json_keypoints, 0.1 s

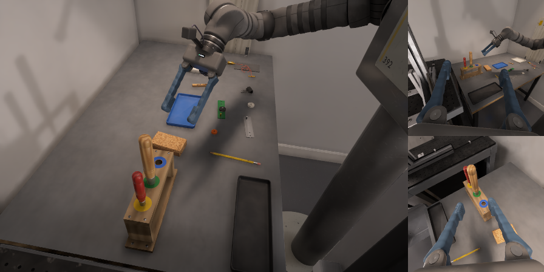R 615 28 255, 41 62 -67, 83 -55 0, 62. L 275 394 363, 78 -62 -7, -62 -76 -17, 124. Camera 588 530 651, -5 -72 -69, -100 2 5
{"right": {"points": [566.0, -46.5, 335.1, 581.3, 50.9, 255.4, 649.4, 5.7, 255.1]}, "left": {"points": [181.6, 467.9, 371.5, 230.7, 338.5, 351.0, 320.2, 448.6, 375.5]}}

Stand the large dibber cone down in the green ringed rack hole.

{"done": true}
